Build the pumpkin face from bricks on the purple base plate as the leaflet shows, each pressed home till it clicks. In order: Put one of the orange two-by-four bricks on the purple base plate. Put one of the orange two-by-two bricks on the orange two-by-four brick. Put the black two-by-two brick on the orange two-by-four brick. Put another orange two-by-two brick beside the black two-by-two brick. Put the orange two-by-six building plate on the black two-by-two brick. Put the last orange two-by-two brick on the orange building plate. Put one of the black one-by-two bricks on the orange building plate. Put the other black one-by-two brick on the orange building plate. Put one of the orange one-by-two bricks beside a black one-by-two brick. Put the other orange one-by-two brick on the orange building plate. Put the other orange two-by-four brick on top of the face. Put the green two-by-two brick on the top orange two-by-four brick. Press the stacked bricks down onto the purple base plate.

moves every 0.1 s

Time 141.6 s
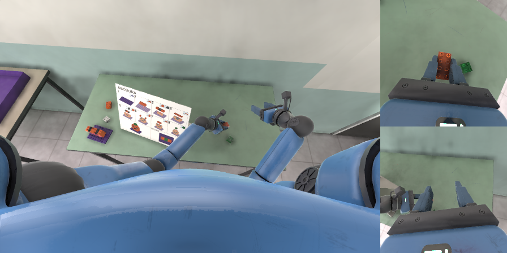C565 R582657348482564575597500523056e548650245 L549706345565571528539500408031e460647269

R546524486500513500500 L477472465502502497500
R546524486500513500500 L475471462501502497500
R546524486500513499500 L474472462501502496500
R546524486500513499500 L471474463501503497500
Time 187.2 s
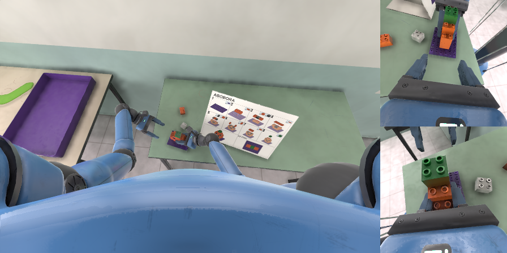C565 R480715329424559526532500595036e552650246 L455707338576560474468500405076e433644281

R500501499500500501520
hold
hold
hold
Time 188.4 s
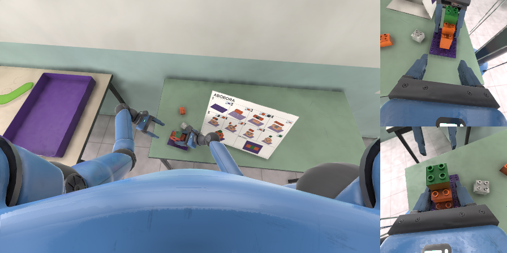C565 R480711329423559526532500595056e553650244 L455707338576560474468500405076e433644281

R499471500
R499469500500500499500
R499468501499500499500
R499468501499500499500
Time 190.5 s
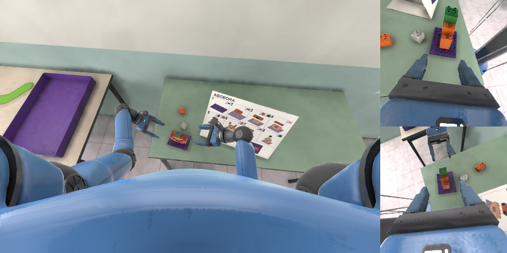C565 R507678320425562525532500595076e551648226 L455707338576560474468500405076e433644281

R507499497
hold
hold
hold
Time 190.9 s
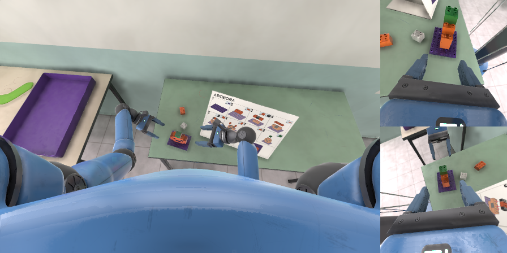C565 R509677319425562525532501595076e550647225 L455707338576560474468500405076e433644281

hold
hold
hold
hold
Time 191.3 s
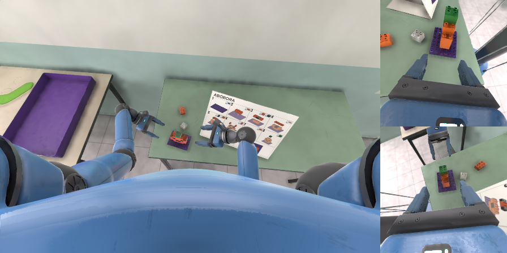C565 R509677320425562525532501595076e550647225 L455707338576560474468500405076e433644281

hold
hold
hold
hold
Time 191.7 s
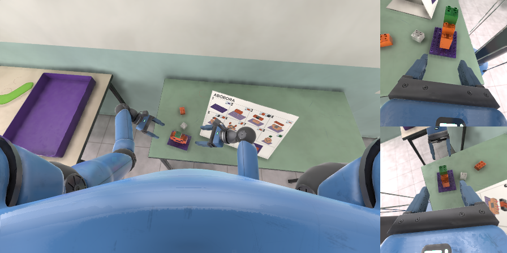C565 R509677320425562525532501595076e550647225 L455707338576560474468500405076e433644281

done
